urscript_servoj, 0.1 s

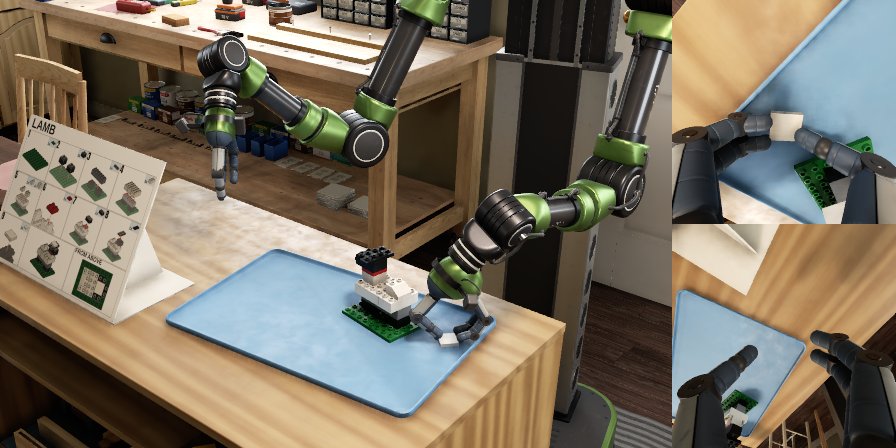R joints 41 20 112 38 -108 135, 481 -483 176, 0 0 -100, -92 -40 0, 58, tips 0 -38 145, 12 37 146, -12 37 146. L joints -19 12 93 26 -69 141, 559 5 8, 3 -5 -100, 56 -83 6, 21, tips 0 19 129, 12 -19 130, -12 -19 130. Torso joints 619. Base. Camera 1760 396 827, -81 -40 -43, -45 90 -1
servoj([0.7157, 0.3433, 1.9562, 0.6590, -1.8795, 2.3564]) # right
rq_move(138) # right
set_thumb([0.000, -0.038, 0.145]) # right
set_index([0.012, 0.037, 0.146]) # right
set_middle([-0.012, 0.037, 0.146]) # right
servoj([-0.3277, 0.2021, 1.6158, 0.4596, -1.2091, 2.4590]) # left
rq_move(212) # left
set_thumb([0.000, 0.019, 0.129]) # left
set_index([0.012, -0.019, 0.130]) # left
set_middle([-0.012, -0.019, 0.130]) # left
set_torso([0.619])
set_base([0.000, 0.000, 0.0000])

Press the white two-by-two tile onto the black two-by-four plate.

rq_move(137) # right
set_middle([-0.012, 0.037, 0.147]) # right
servoj([-0.3274, 0.2041, 1.6314, 0.4569, -1.2247, 2.4668]) # left
rq_move(242) # left
set_thumb([0.000, 0.016, 0.127]) # left
set_index([0.012, -0.017, 0.129]) # left
set_middle([-0.012, -0.018, 0.130]) # left
set_base([0.000, 0.000, 0.0001])
